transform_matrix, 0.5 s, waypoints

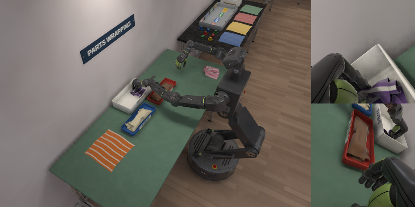R 533 -208 118, 0 0 -100, 31 95 0, 38, tips 15 20 124, 21 74 126, 4 73 125, -13 73 121, -28 75 109. L 796 176 43, 36 1 -93, -93 1 -36, 0, tips 12 -35 125, 20 -49 125, 4 -49 125, -13 -47 122, -28 -49 110. Base. Camera -154 1337 1407, 37 -58 -73, -85 -53 -1
right matrix: -0.950 0.314 0.002 0.533 0.314 0.950 0.001 -0.208 -0.001 0.002 -1.000 0.118; gripper: 0.038; thumb: 0.015 0.020 0.124; index: 0.021 0.074 0.126; middle: 0.004 0.073 0.125; ring: -0.013 0.073 0.121; little: -0.028 0.075 0.109
left matrix: -0.004 -0.934 0.357 0.796 -1.000 0.006 0.006 0.176 -0.007 -0.357 -0.934 0.043; gripper: 0.000; thumb: 0.012 -0.035 0.125; index: 0.020 -0.049 0.125; middle: 0.004 -0.049 0.125; ring: -0.013 -0.047 0.122; little: -0.028 -0.049 0.110
base: 0.000 0.000 0.000

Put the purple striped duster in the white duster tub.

right matrix: -0.950 0.314 0.002 0.533 0.314 0.950 0.002 -0.208 -0.001 0.003 -1.000 0.118; index: 0.021 0.073 0.126; middle: 0.004 0.074 0.125; little: -0.027 0.075 0.109
left matrix: 0.005 -0.935 0.355 0.797 -1.000 -0.005 0.001 0.176 0.001 -0.355 -0.935 0.041; gripper: 0.023; thumb: 0.015 -0.024 0.124; index: 0.021 -0.068 0.127; middle: 0.004 -0.067 0.126; ring: -0.014 -0.072 0.123; little: -0.029 -0.071 0.110
